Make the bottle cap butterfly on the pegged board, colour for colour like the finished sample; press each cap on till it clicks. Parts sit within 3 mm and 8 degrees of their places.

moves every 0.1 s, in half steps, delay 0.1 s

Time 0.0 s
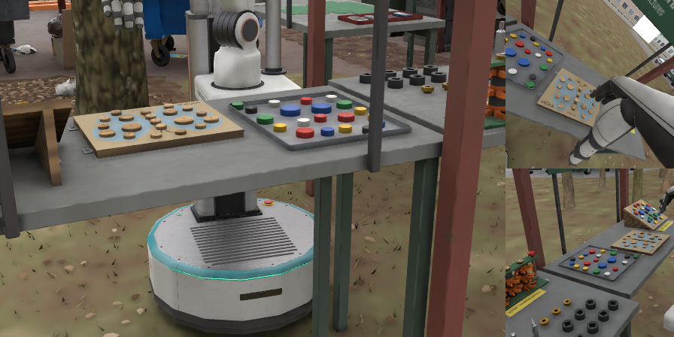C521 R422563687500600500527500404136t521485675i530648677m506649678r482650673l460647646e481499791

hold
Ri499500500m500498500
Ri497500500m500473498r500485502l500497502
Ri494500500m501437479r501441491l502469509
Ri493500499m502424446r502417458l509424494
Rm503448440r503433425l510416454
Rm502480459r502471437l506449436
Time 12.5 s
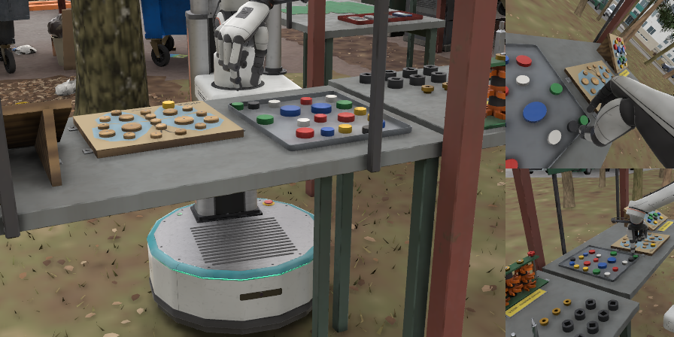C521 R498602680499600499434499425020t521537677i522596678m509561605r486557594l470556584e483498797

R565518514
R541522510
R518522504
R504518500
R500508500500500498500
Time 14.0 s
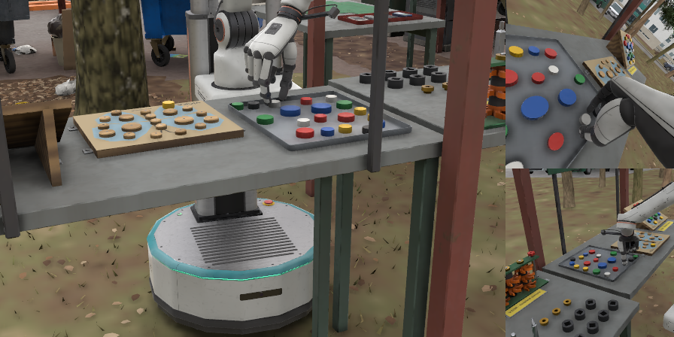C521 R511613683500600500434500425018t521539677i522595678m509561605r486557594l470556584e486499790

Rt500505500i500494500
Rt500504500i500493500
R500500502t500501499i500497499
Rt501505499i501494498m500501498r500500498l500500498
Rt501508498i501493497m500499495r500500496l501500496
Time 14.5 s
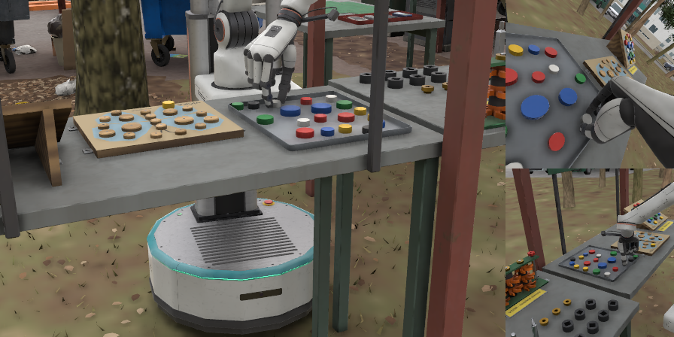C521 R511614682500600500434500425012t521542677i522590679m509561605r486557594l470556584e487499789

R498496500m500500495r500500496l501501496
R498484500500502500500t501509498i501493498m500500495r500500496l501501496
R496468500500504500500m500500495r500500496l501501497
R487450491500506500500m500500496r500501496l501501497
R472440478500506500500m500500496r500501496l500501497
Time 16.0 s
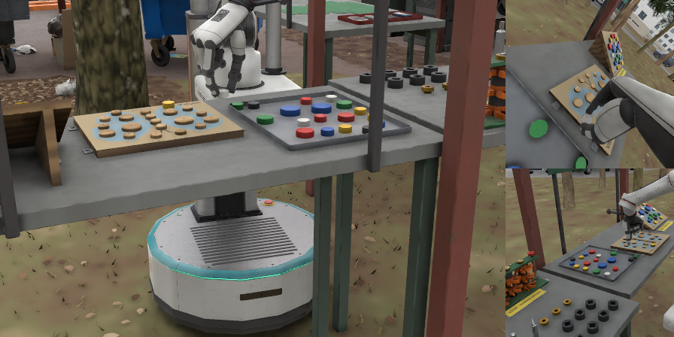C521 R475600652501600501423501436012t522543677i522589678m509563589r486560580l469559573e486501772

R427500440498508502500
R425500437498508502500
R425502437496508502500
R429506440496506502500
R440514449498506502500
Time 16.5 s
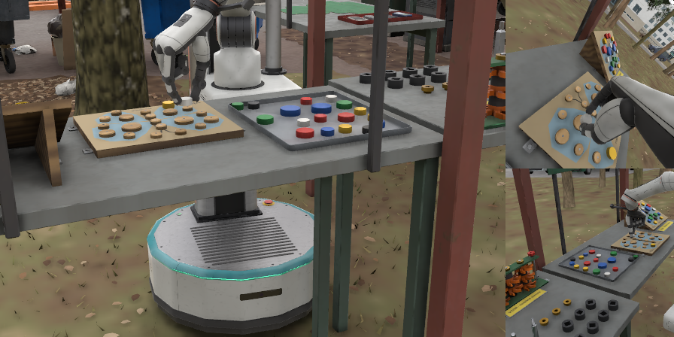C521 R455600634501600501419501442012t522543677i522589678m509563589r486560580l469559573e482508755

R451520460498508502500
R470524477498508502500
R489522491498506502500
R498514498496506502500
R500506500
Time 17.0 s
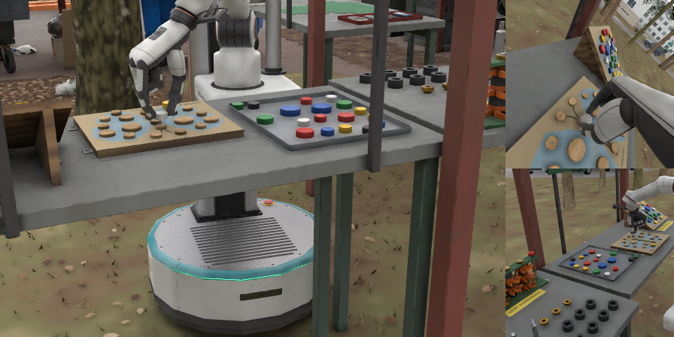C521 R446606627501600501415501447012t522543677i522589678m509563589r486560580l469559573e480512747

R502502502
R502500502500500502500
hold
hold
hold
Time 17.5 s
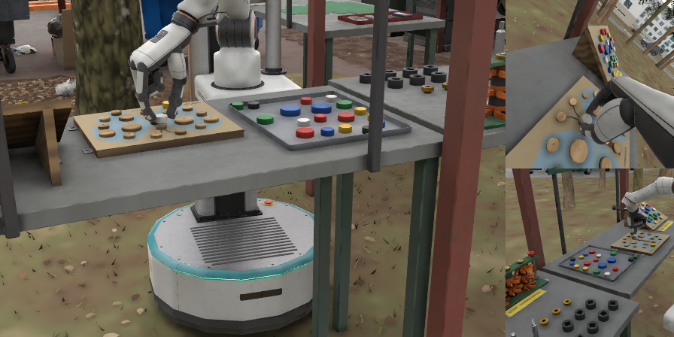C521 R446607626500600500415500448012t522543677i522589678m509563589r486560580l469559573e480512747

hold
hold
R502498504
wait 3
R500504500
R498508498
R498512498
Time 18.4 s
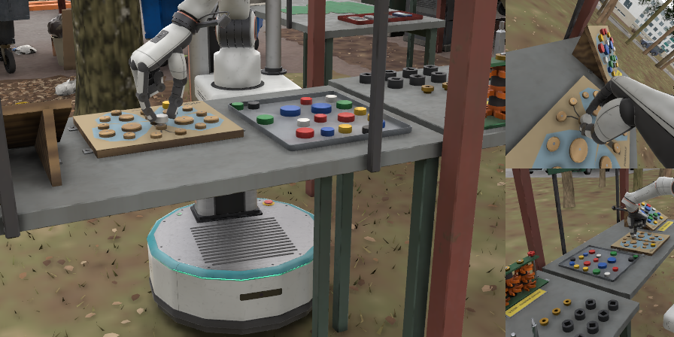C521 R446608626500600500415500448012t522543677i522589678m509563589r486560580l469559573e480513746

R500512502t500506499i500495499m500501500r500501499
R500510502t500502500i500498500
R500506502t500499500i500501500m500499500r500499500
Rt500498500m500499500r500499500
R500498502t500498500i500501500
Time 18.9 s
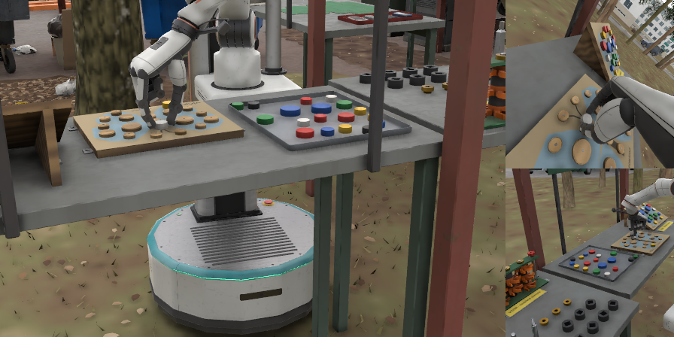C521 R446610626500600500415500448014t521542677i522591678m509563589r486560580l469559573e480513746

R502488502t500497500i500502500
R506476504t500496500i500504500
R521464512500498500500m500500503r500499502l500499502
R540464524t500499500i500501500m500499508r500499506l500499504
R565472536t500495500i499506500m500501510r500499505l500498504
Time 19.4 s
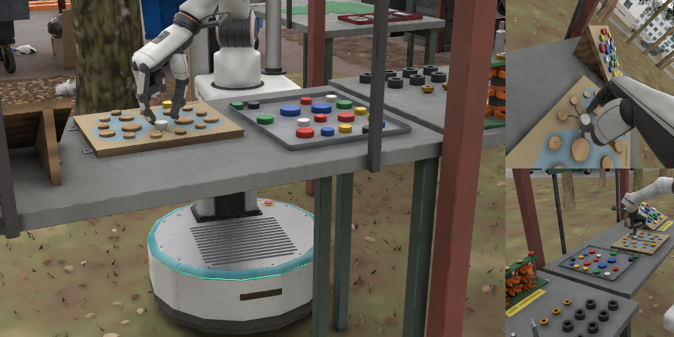C521 R449605628500600500415500447020t521537677i522595678m509562591r486559581l469558574e482510750

R584482545t500489500i499511500m500500508r500499509l501498508
R594490550m500501505
R594496550502498498500i500505500m500500503r500499506l501499506
R594500550502498498500m500500503
R592500550m500500503r500500502
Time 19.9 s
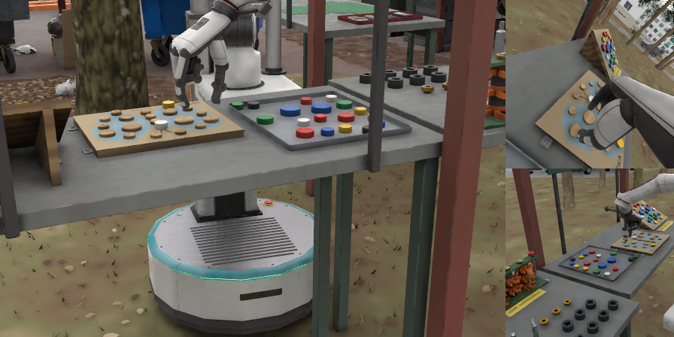C521 R473602640500600499415499447036t521527677i521606678m509563601r486557592l470556584e488505761

R594498550502498498500
R592498550m500500502
R596500552502498498500m500499502
R594500550
R594502550
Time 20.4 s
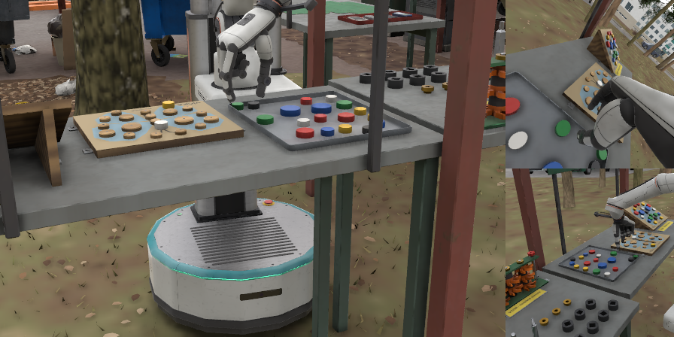C521 R499602654499600499416499446036t521526677i521606678m509562605r486557594l470555584e493503769

R590504548502498498500
R579510543
R560516531
R537520519502498498500
R517520510
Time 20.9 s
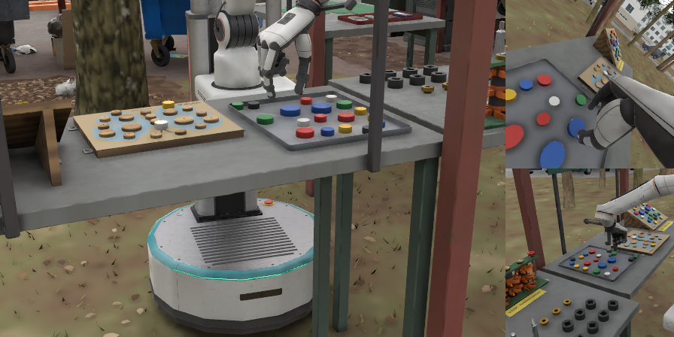C521 R520605664499600499417499445036t521526677i521606678m509562606r486557594l470555584e498503771

R504514504
R498508502
R498502500500498498500
hold
hold
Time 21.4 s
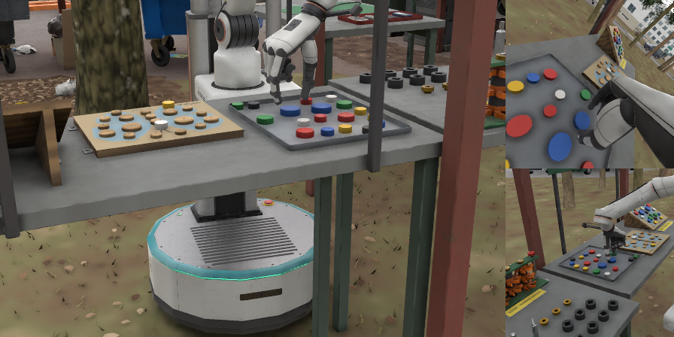C521 R521608665500600500417500444036t521526677i521606678m509562606r486557594l470555584e498503770

R498498502
hold
hold
hold
R496498502
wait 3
R498510500
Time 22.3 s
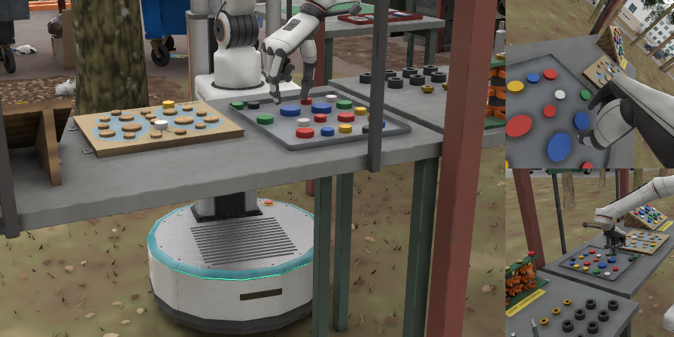C521 R520608665500600500417500444036t521526677i521606678m509562606r486557594l470555584e498503771

R498522498
R498526500
R498522500t500504500i500496500
R500514502t500506500i500494500
R500508502t500506500i500494500
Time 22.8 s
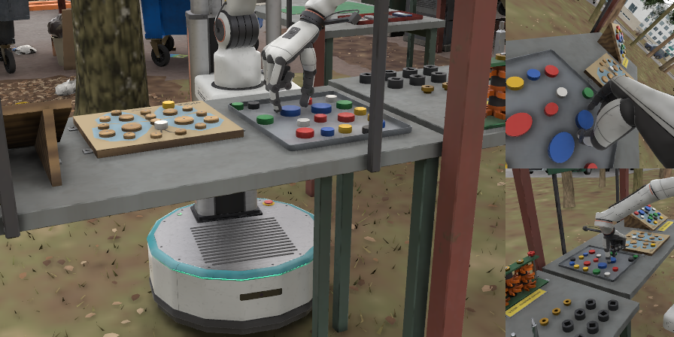C521 R520613665500600500417500444033t521528677i521604678m509562606r486557594l470555584e499504768

Rt500505500i500494500
Rt500501500i500498500
R498500502t500504499i500494499m500500498r499500499l500500499
Rt501508498i501492498m500499495r500500496l501500496
Rr500500496
R498498500t501509498i501491498m500500495r500500496l501501496
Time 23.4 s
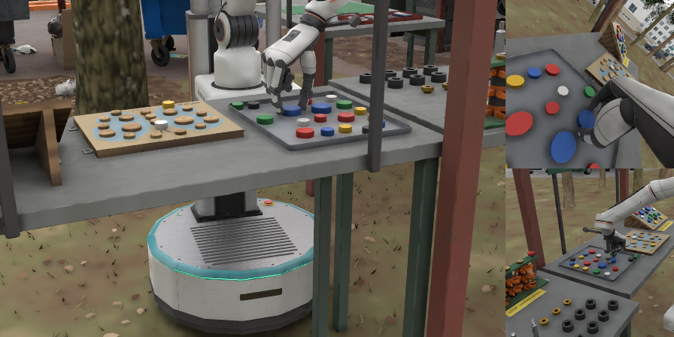C521 R520614665500600500417500444027t521532677i521599678m509561602r486557591l470556582e499504768

R498484500500502500500m500500495r500500496l501501496
R496466500m500500495r500500496
R484448495500502500500m500500496r500501496l500501497
R467440489500504500500m500500496r500501496l500501497
R440450477m500500496r499501496l500501497
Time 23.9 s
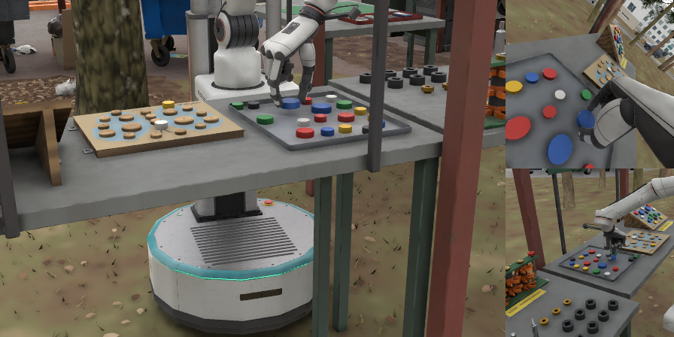C521 R518606664500600500416500445026t521532676i521599678m509561595r486557585l470557576e497503771

R417468467500502500500
R405484462500504500500m500502498r499502498l500501498
R405494462
R405500462m500502498r500502498l500501498
R405500462498502502500
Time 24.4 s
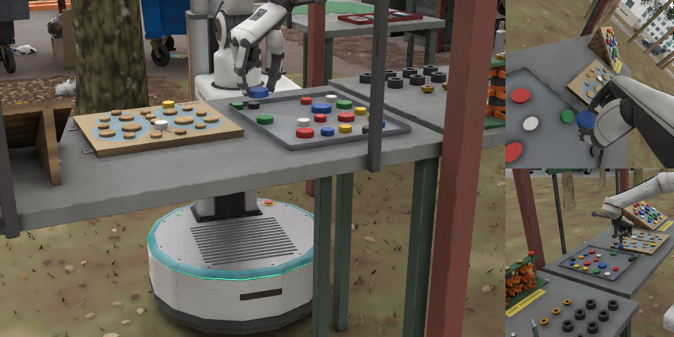C521 R495600654501600501415501447027t521532676i521599678m509563590r486559581l469559573e491502769

R405500462498504502500
R405500462498504502500
R405500464498504502500
R407504464
R420512469498502502500
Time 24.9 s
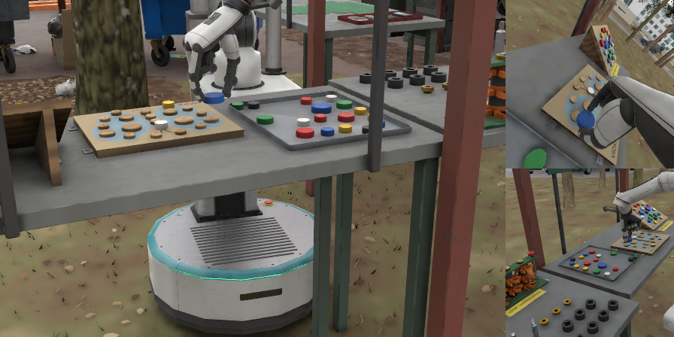C521 R469600643501600501414501449028t521532676i521599678m509564589r486560580l469559572e486505761

R438520475498504502500
R465522485
R486524495498502502500
R496516500498502502500
hold
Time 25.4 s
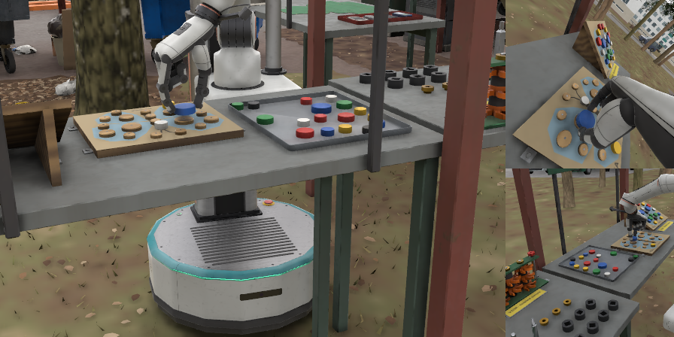C521 R458606638501600501413501451028t521532676i521599678m509564589r486560580l469559572e484507756

R500500502498502502500
hold
hold
hold
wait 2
R502498502
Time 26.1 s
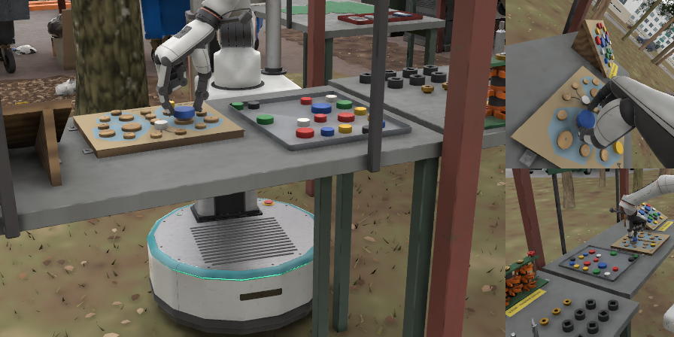C521 R457606638500600500412500452028t521532676i521599678m509564589r486560580l469559572e484507756

hold
hold
hold
R498502502
R498508502
R498512502
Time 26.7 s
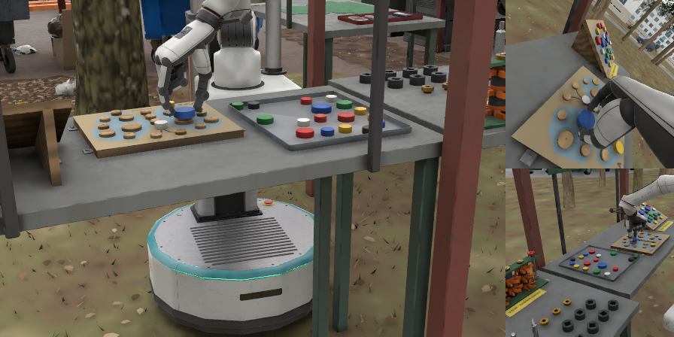C521 R458607638500600500412500452028t521532676i521599678m509564589r486560580l469559572e484507756

R498512502t500506499i501494499r500501500
R500510502t500502500i500498500
R500508502t500499500i500501500r500499500
Rt500499500i500501500r500499500
R500496502t500498500i500502500
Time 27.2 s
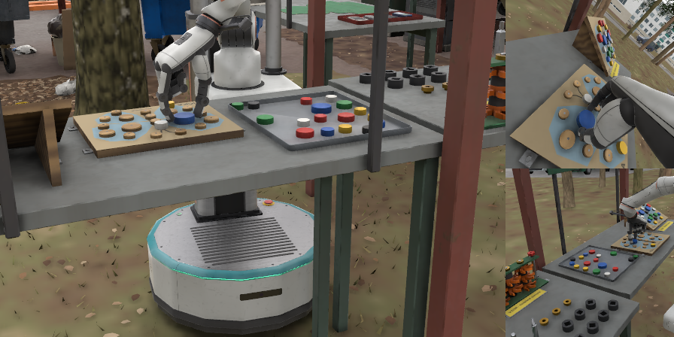C521 R457610638500600500412499452030t521531676i521601678m509564589r486560580l469559572e484508755

R502488502500498498500t500498500i500502500
R506478504500494500500t500496500i500503500
R521468512500488500500t500498500
R544466520500480500500t500503500i500498500m499498516r500498514l501496513
R570472530500476500500t500505500i500495500m499498515r500498513l501496512
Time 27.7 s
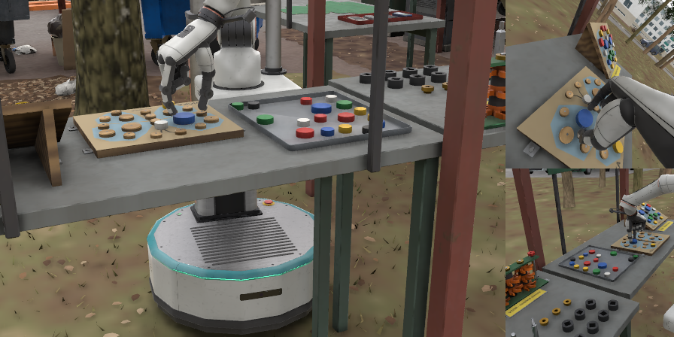C521 R463604640500600500417500444033t521529676i521604678m509562593r486558583l469557575e485505761

R587484538500478500500t500502500i500498500m500500512r499499511l501498510
R595490540500478500500t500502500i500497500r499500503l500500502
R595494540502478498500t500500501i500500499r500500501l500500501
R593498540502478498500t500500501i500500499
R593500542500476498500t500499500i500501500
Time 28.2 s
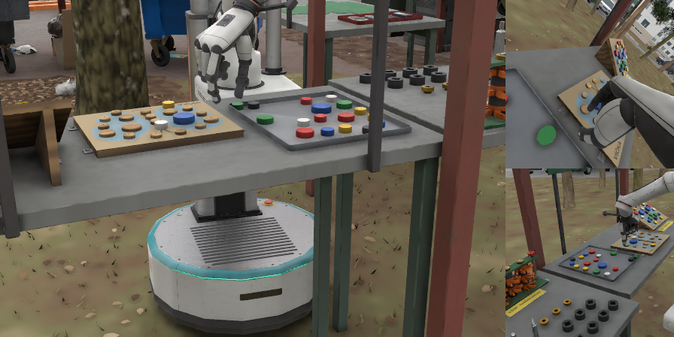C521 R488602650499600500431499428028t521532677i522601677m509562605r486557594l469555585e488501773

R593500542500476498500
R597498540502476498500
R595498538502478496500
R593500540502478496500
R593500540502478498500
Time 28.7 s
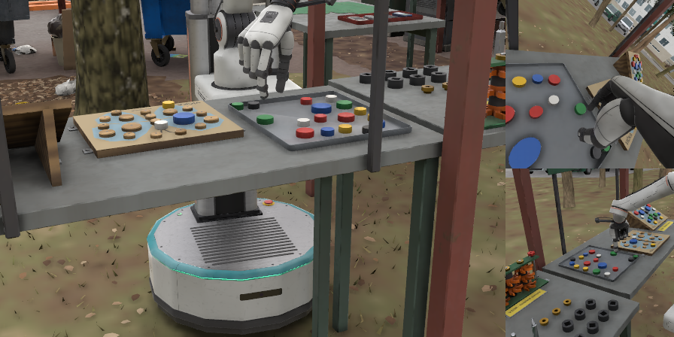C521 R514602661499600499448499414029t521531677i522602678m509562605r486557594l469555585e489500781

R595500540502476498500
R595500540500476498500
R595500540500476496500
R593502540502478496500
R589504538502478498500
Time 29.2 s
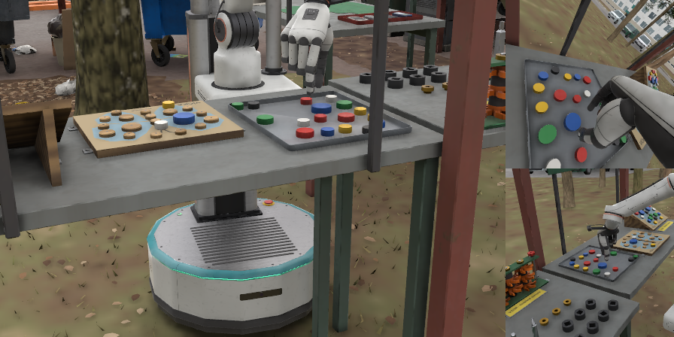C521 R540602672499600499468499405029t521531677i522602678m509562605r486557594l469555585e491499784

R579510533502476498500
R562514525502478496500
R539518517502482496500
R517520510500486498500
R504516502500492498500
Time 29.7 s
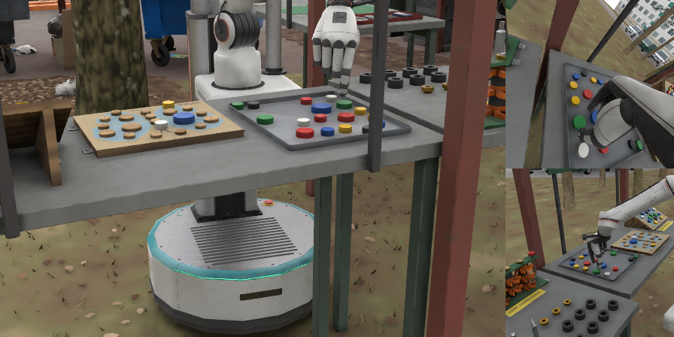C521 R555607679499600500486500401029t521531677i522602678m509562605r486557594l469555585e493500784

hold
hold
hold
R498500502
R498502502
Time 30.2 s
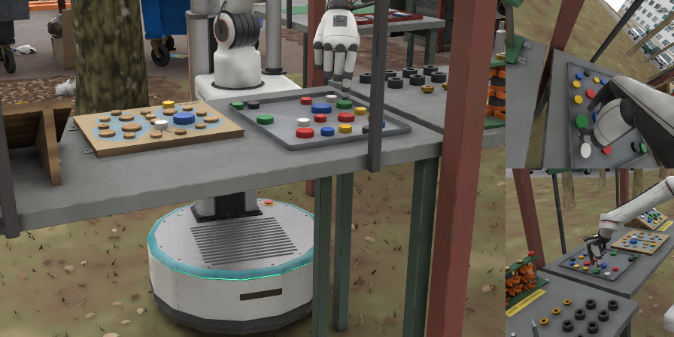C521 R555608679500600500487500401029t521531677i522602678m509562605r486557594l469555585e493500783

R500510502
R502520502
R500526502
R498524502t500503500i500498500
R498516502t500506500i500495500
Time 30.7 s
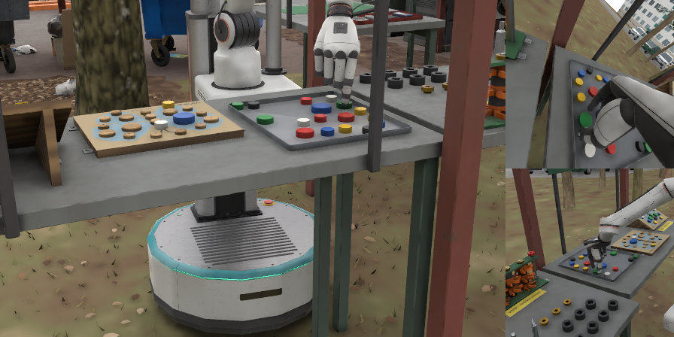C521 R555613679500600500487500401029t521532677i522601678m509562605r486557594l469555585e495500782

R498508500
Rt500505500i500495500
Rt500504500i499495500
Rt500499500i499499500
Rt500503499i500497499m500500499r500500499l501501499
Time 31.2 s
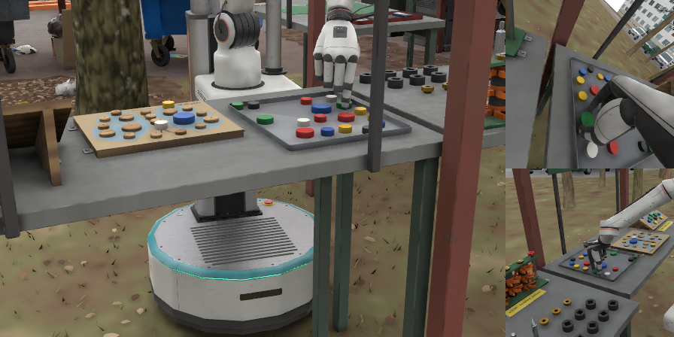C521 R555614679500600500487500401021t521537677i521596678m509562605r486557594l469555585e495500781

Rt500507498i501493498m500500496r500500496l501501496
R500496502m500499495
R498484502500502500500t501507499i501493499m500500495r500500496l501501496
R494468499500504500500m500500495r500500496l501501496
R478452496500508500500m500500496r500500496
